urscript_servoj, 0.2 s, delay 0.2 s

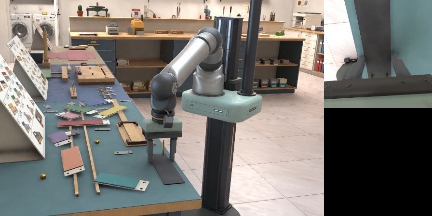R joints -30 68 -29 50 29 69 135, 705 227 12, 0 0 -100, 78 -62 0, 57. Torso joints 530. Camera 1545 837 471, -78 -57 -28, -60 80 4
servoj([-0.5319, 1.1781, -0.5144, 0.8648, 0.5073, 1.1993, 2.3608])
rq_move(122)
set_torso([0.530])

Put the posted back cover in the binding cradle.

servoj([-0.5346, 1.1188, -0.5210, 0.9199, 0.4962, 1.2081, 2.1609])
rq_move(134)
